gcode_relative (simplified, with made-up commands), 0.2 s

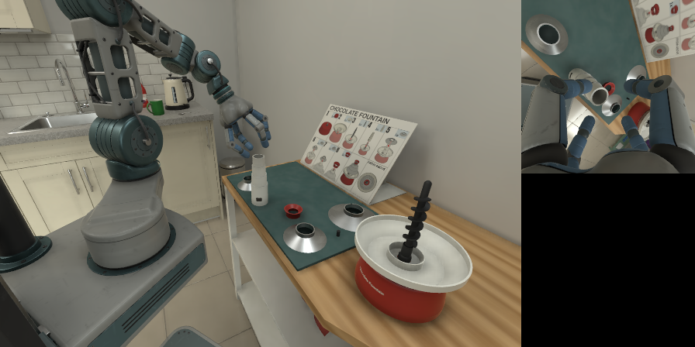R 481 -35 222, 20 -48 -85, -43 -83 37, 75, tips 0 -47 157, 47 0 157, 0 47 157, -46 0 157. Base. Camera -130 -404 468, 78 45 -44, 49 -87 -3

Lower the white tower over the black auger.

G91 G1 X0.0 Y0.3 Z-18.2 A0.0 B0.0 C0.0 S67.3
M100 (thumb) 0.0 3.4 0.1
M100 (index) -5.8 0.0 -0.7
M100 (middle) 0.0 -7.4 -1.1
M100 (ring) 6.1 0.0 -0.9
